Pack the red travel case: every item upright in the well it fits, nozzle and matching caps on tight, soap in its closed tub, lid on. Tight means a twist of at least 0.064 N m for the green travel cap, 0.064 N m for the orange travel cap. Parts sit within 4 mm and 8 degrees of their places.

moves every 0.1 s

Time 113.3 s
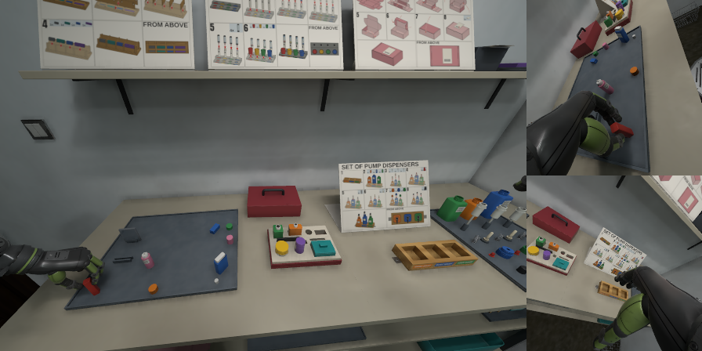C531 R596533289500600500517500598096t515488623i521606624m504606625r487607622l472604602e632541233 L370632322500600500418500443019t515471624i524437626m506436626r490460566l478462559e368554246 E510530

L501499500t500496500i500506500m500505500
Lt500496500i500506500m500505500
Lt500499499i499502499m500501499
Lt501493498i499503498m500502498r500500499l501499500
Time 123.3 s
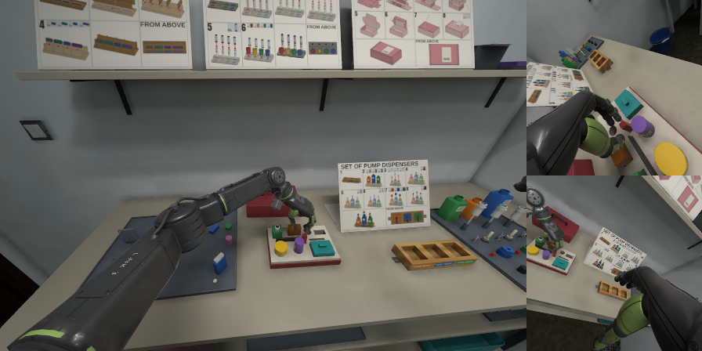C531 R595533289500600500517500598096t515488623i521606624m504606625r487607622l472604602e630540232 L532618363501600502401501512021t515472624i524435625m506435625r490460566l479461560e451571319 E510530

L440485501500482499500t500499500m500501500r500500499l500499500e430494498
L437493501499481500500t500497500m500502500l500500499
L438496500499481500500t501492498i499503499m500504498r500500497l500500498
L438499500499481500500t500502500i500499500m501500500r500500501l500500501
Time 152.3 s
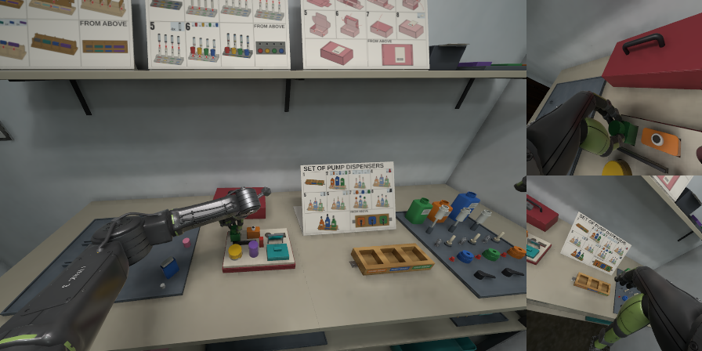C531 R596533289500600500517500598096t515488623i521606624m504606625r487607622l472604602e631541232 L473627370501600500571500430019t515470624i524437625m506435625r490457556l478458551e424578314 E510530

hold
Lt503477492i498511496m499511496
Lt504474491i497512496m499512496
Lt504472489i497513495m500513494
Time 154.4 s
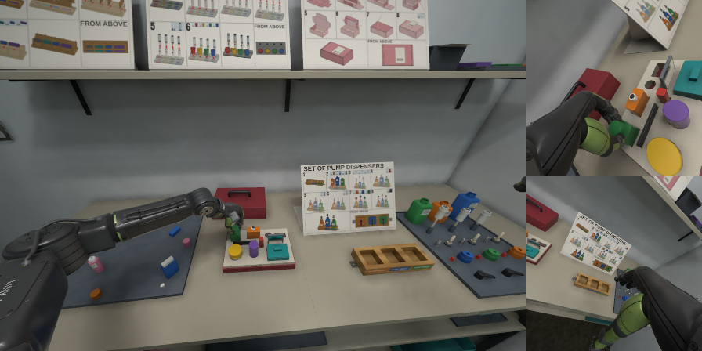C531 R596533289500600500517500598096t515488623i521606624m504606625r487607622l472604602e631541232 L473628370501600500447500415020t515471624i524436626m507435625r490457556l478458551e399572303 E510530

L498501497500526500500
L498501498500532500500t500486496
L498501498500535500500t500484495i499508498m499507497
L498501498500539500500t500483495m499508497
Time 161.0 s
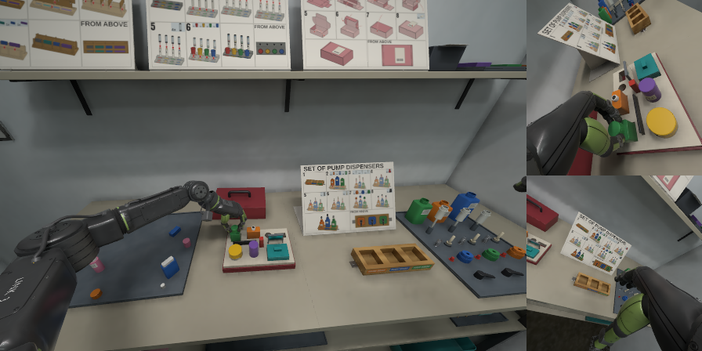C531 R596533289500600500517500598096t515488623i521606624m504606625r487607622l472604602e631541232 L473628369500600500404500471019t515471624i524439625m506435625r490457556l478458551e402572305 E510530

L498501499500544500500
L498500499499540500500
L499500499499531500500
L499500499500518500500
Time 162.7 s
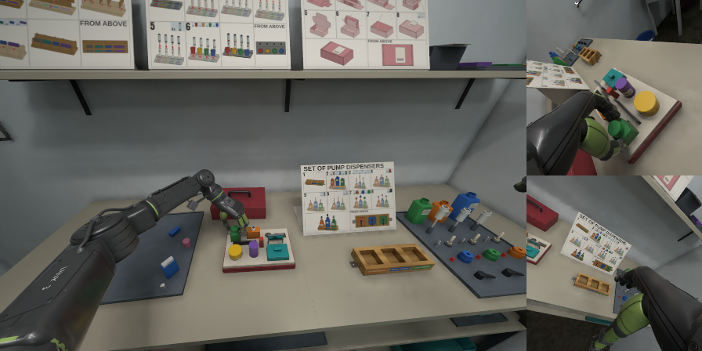C531 R596533289500600500517500598096t515488623i521606624m504606625r487607622l472604602e631541232 L473628369501600500403501526035t515478624i524428625m507428625r490458560l478460555e417574312 E510530

L499498499500479500500r500500503
L499498499500468500500r500500502
L500498499500459500500r500500502l500501501e467494483
L500499498500458500500
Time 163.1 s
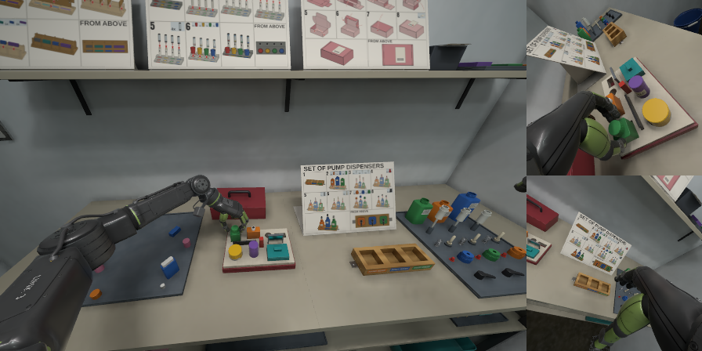C531 R596533289500600500517500598096t515488623i521606624m504606625r487607622l472604602e631541232 L473628369500600500402500481035t514478624i524428625m507428625r490459565l479461559e406573307 E510530

L501498498500461499500
L501498499500463499500
L501499499500463499500
L501499499500464499500
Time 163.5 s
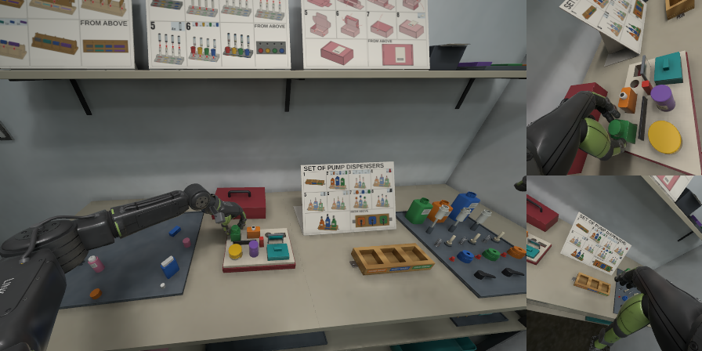C531 R596533289500600500517500598096t515488623i521606624m504606625r487607622l472604602e631540232 L473628369500600500428500430035t514478624i524428625m507428625r490459566l479461559e399570303 E510530

L500499499499463500500
L500499500499460500500
L501499501500456500500
L500499501500453500500
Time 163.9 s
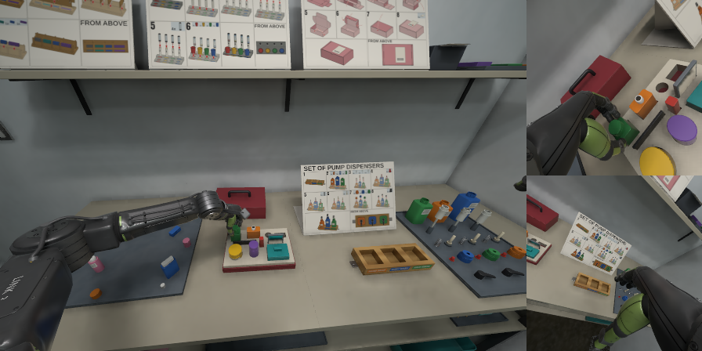C531 R596533289500600500517500598096t515488623i521606624m504606625r487607622l472604602e632540233 L473628369501600499480500402035t515478624i524428625m507428625r490459566l479461559e402571305 E510530

L500499501500451500500
L500499501499451501500
L500499500499453501500
L499499499499461501500
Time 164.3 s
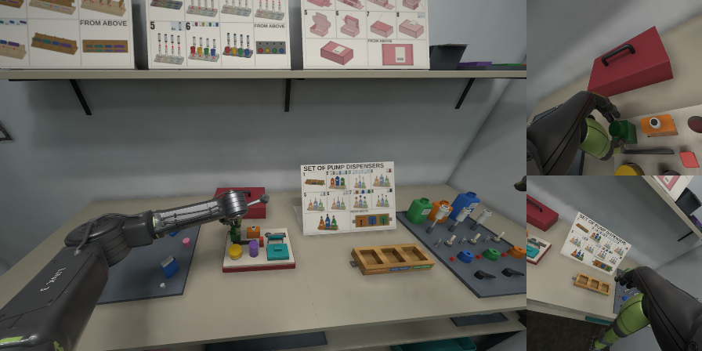C531 R596533289500600500517500598096t515488623i521606624m504606625r487607622l472604602e631540232 L474627370501600500549500413035t515478624i524428625m507428625r490459566l479461559e417576312 E510530

L498499499499471501500t500495500i500505500m500505500
L498500499499484501500
Lt500495500i500505500m500505500
Lt500495500i500505500m500505500
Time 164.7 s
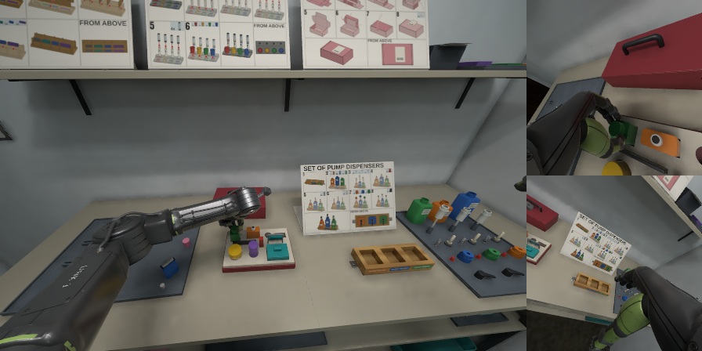C531 R596533289500600500517500598096t515488623i521606624m504606625r487607622l472604602e631540232 L473627370500600500571500430026t515474624i524433625m507433626r490459566l479461559e424577314 E510530

Li500505500m500506500
L499499499t500501500i500505500m500500499
Li500506500
Lt501494499i499502500m499504499
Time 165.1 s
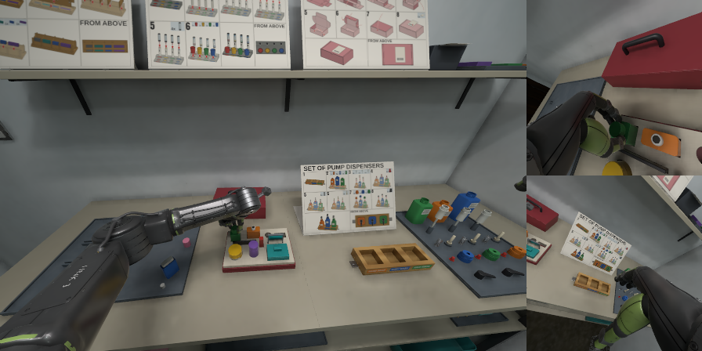C531 R596533289500600500517500598096t515488623i521606624m504606625r487607622l472604602e631540232 L473627370500600500571500430024t515475625i524438626m507434625r490459566l479461559e424577314 E510530

Lt501486497i499503499m499508499r500500498l500499498
Lm500507499r500500497l501500497
L499499499500502499500t501486497i499504498m500507498r500500497l501499497e498496500
L499500499500512499500t501486496i499505498m500508497r500500497l501499497
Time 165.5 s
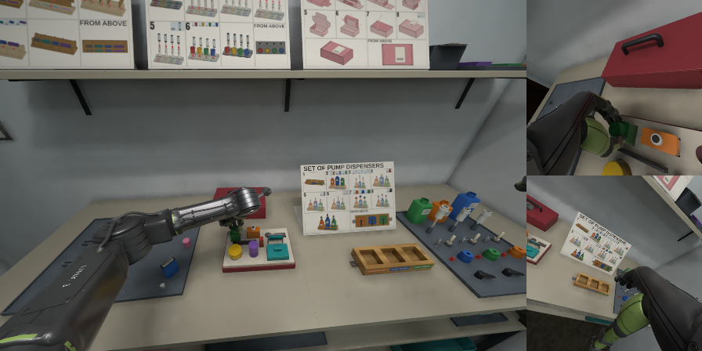C531 R596533289500600500517500598096t515488623i521606624m504606625r487607622l472604602e631540232 L473627370500600500571500429021t515472625i524437626m506435626r490459563l479461557e424577314 E510530

L499500499500525500500r500500497
L498500498501537500500r500500497l500500498
L498500497501544499500r500500497l500500498e463493485
L498500497500547499500t500485496i499506498m500508497l500500498
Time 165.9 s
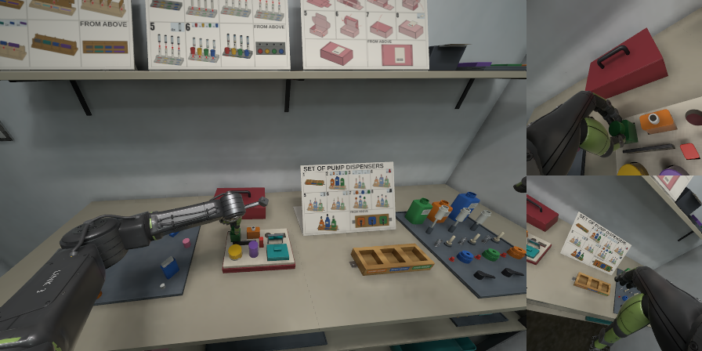C531 R596534289500600500517500598096t515488623i521606624m504606625r487607622l472604602e631541232 L473628370500600500526500404020t516472624i524437625m506436626r490459559l479460554e411575310 E510530

L499500497500548500500t500484495i499507497m499509496r500499498l500499498
L499501498501548500500t499482495i499508498m499510496r500499498
L498501498501547499500l500499499e480488489
L497500498500542499500r499499499l500499499
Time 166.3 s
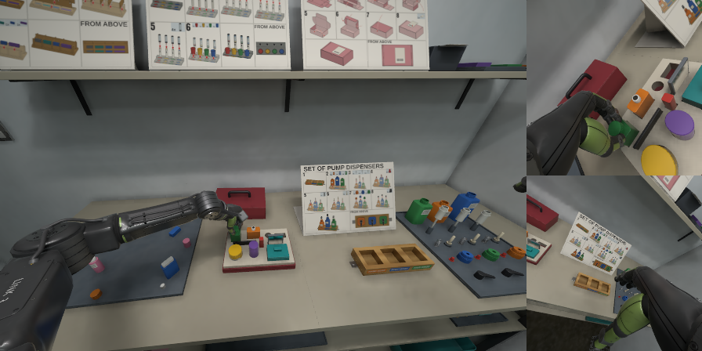C531 R596533289500600500517500598096t515488623i521606624m504606625r487607622l472604602e631541232 L474628369500600500456500410019t516471624i524438625m506436625r490459557l478459552e400571304 E510530

L497500499500537499500
L498500499500535499500
L498500499500535500500
L498500499500536500500
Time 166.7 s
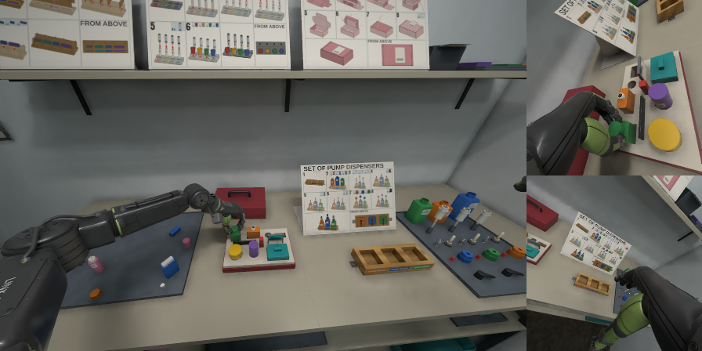C531 R596533289500600500517500598096t515488623i521606624m504606625r487607622l472604602e631541232 L473628369500600500419500441019t516471624i524438625m506435626r490458556l478458551e400570304 E510530

L498500500500538500500
L498501500500543500500
L498501499500542500500
L498500499500534500500
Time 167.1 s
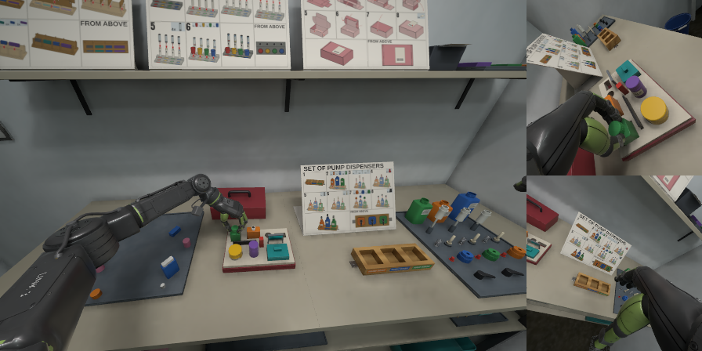C531 R596533289500600500517500598096t515488623i521606624m504606625r487607622l472604602e631541232 L473628370501600500400501497019t516471624i524438625m506435625r490458556l478458551e411574310 E510530

L498500499500524500500
L499500499500512500500t499483495m500511496r500499499
hold
hold
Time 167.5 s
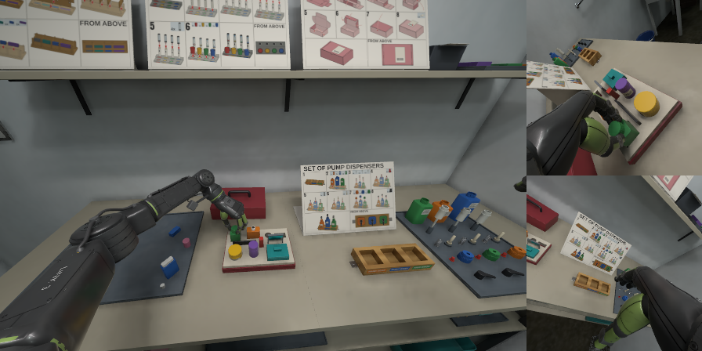C531 R596533289500600500517500598096t515488623i521606624m504606625r487607622l472604602e631541232 L473628369501600500403501526019t515471624i524438625m506435626r490457556l478458551e417574312 E510530

Lt498488496i499505498m501509496
Lt499493498i499503499m500506498
Lt500499500i500501500m500501500
Lt501501500i500498500m499498500
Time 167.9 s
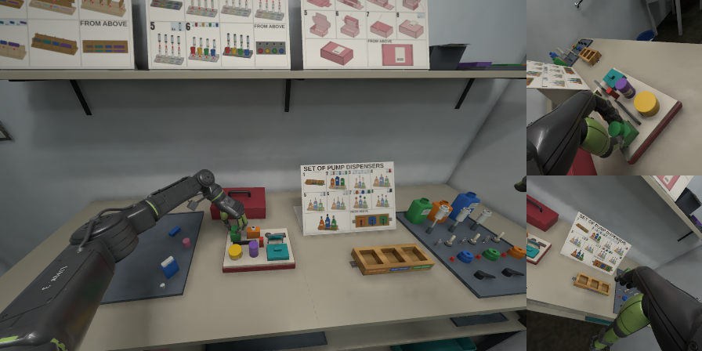C531 R596533289500600500517500598096t515488623i521606624m504606625r487607622l472604602e631541232 L473628369501600500403501526021t514472624i524438625m506435626r490457556l478458551e417574313 E510530

Lt501503500i500496500m500496500
Lt501507500i500490500m500493500r500501501l500501501
L499499499t500506500i500490500m500493500r500501502l500500503
Lt500503500i499494500m500497500r500502506l500501504
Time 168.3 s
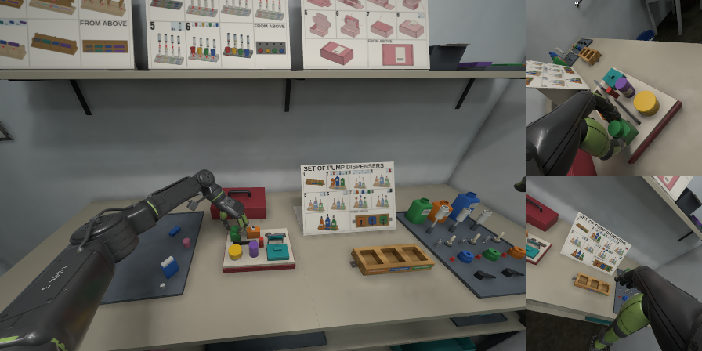C531 R596533289500600500517500598096t515488623i521606624m504606625r487607622l472604602e631541232 L473628369501600500403501526035t515478624i524429625m506428626r490458557l478459552e417574312 E510530

Li499499500r500501504l501503504
L499499499500496500500l501502505
L499498499500484500500i500501500r500501503
L499498499500472500500
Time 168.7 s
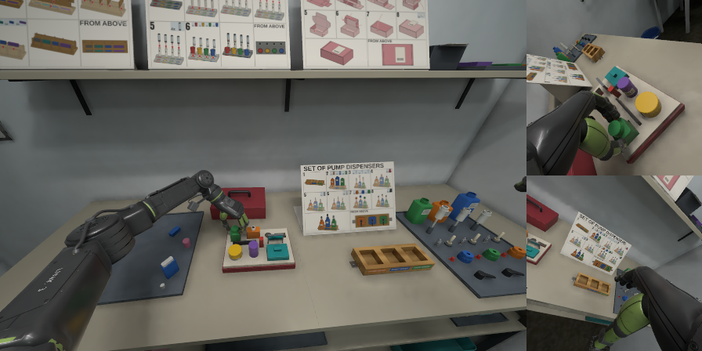C531 R596533289500600500517500598096t515488623i521606624m504606625r487607622l472604602e631541232 L472628369500600500401501515036t515479624i524428625m506427626r490460562l478461558e414575311 E510530

L499499498500462500500r500501503l501500502e467496483
L500499498500457500500r500500502
L500498499500459499500
L501498499500463499500r500499501
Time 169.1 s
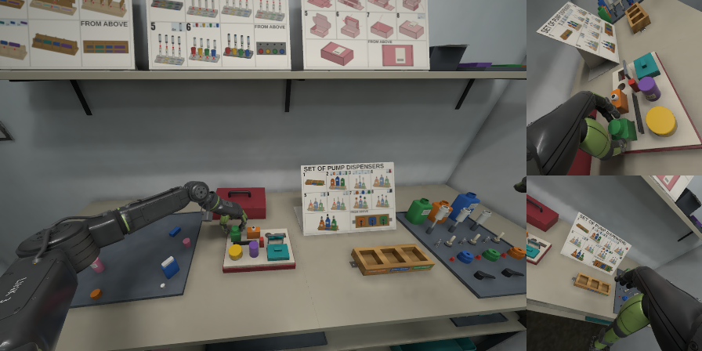C531 R596533289500600500517500598096t515488623i521606624m504606625r487607622l472604602e632541232 L473628369500600500410500457036t515479624i524428625m506428626r490460565l479461560e401572304 E510530

L502499499500464499500
L502499499500464499500
L500498499500464500500
L500499499499461500500
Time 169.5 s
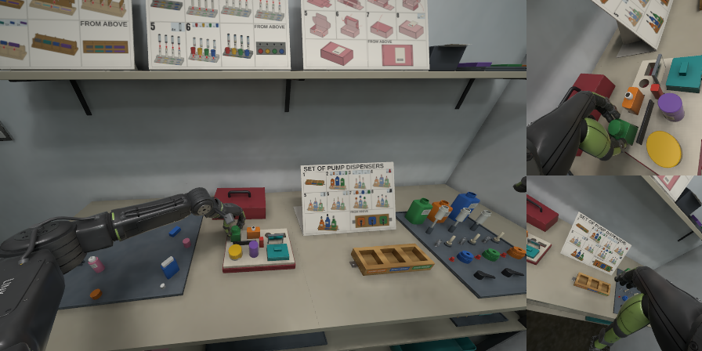C531 R596534289500600500517500598096t515488623i521606624m504606625r487607622l472604602e631541232 L473628369500600500445500417036t515479624i524428625m506428626r490460566l479461560e399570303 E510530

L500499500499457500500
L500499501500454500500
L501499501500452500500
L500500501499452500500
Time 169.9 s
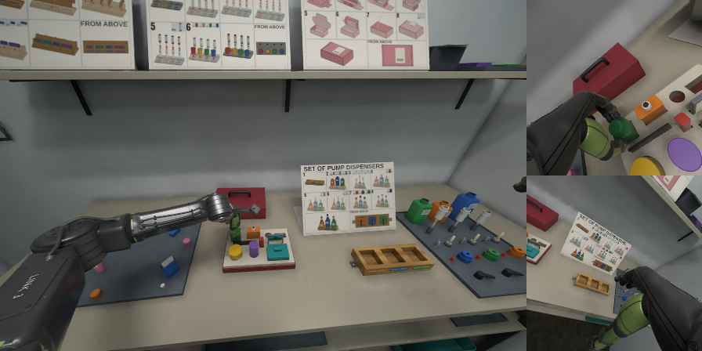C531 R596534289500600500517500598096t515488623i521606624m504606625r487607622l472604602e632541232 L473628370501600500500500400036t515479624i524428625m506428626r490460566l479461560e407574308 E510530

L499499501499451501500e540505519
L499499500499457501500
L499498499499467501500t500499500i500501500m501502500
L499499499499479501500t500495500i500505500m501506500
